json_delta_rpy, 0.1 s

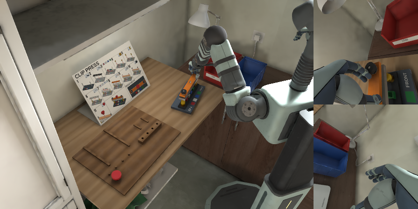R 426 -349 318, 0 0 -100, 100 0 0, 81, tips 13 -10 103, 18 89 104, 3 90 105, -11 90 102. L 564 182 137, 1 -1 -100, -100 8 -1, 36, tips 13 -12 104, 20 -59 104, 5 -63 105, -9 -34 55. Base. Camera -573 758 1091, 70 -21 -69, -30 -95 0

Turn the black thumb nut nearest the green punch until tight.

{"right": {"position": {"x": 0.5, "y": 0.3, "z": -0.1}}, "left": {"position": {"x": 5.9, "y": -3.5, "z": 0.0}, "grip": 0.51, "index": {"index_x": -0.7, "index_y": -1.9, "index_z": 0.2}}}
